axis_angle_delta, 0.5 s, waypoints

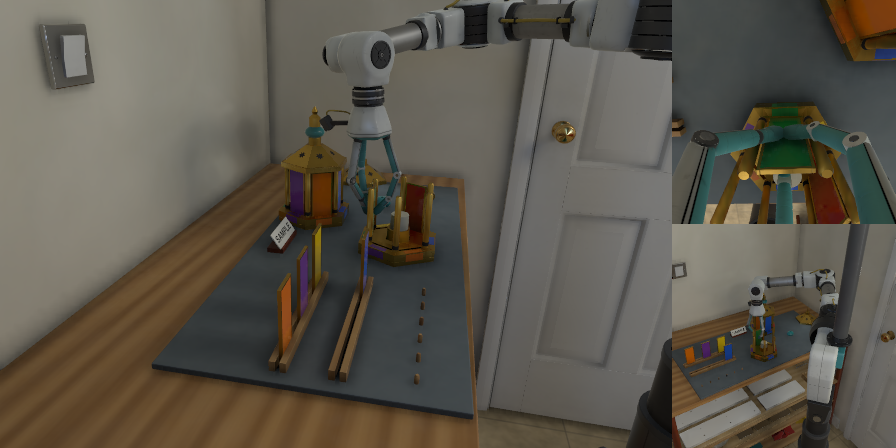R 429 -464 92, -5 5 -100, -94 -34 3, 2, tips 0 -7 199, 5 2 199, -8 5 200. Base. Camera 915 326 441, -42 -82 -38, -89 45 2

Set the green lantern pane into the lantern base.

position: -0.1 0.0 -0.6; gripper: 0.0; thumb: 0.0 0.5 -0.2; index: -0.8 -0.1 -0.3; middle: 1.1 -0.8 -0.5
base: 0.0 0.0 0.0
